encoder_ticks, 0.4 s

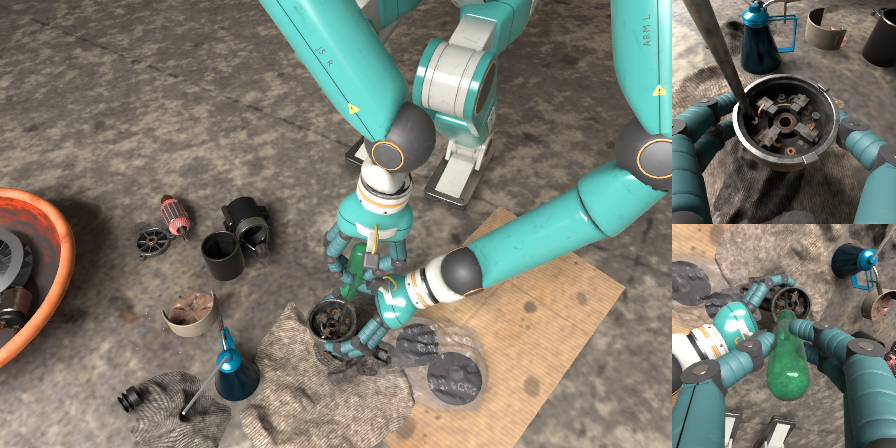R joints 146 -1 -131 72 108 -49 159, 496 125 265, 12 -14 -98, 45 -88 18, 13, tips 0 -15 145, 12 12 145, -12 18 146. L joints 63 44 -73 70 -116 -20 -112, 502 81 81, 53 -68 -50, -80 -61 -2, 72, tips 0 46 145, 12 -43 146, -12 -43 146. Torso joints 20. Camera 828 325 846, -51 -36 -78, -54 84 -4
3708,2040,554,2871,3277,1489,3858,13,0,-15,145,12,12,145,-12,18,146,2760,2547,1216,2840,730,1826,771,72,0,46,145,12,-43,146,-12,-43,146,20

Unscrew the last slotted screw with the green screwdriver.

3698,2088,568,2889,3278,1512,3811,0,0,13,130,12,-7,136,-12,-10,133,2760,2547,1216,2842,730,1826,770,58,0,12,138,12,-14,142,-12,-15,141,20
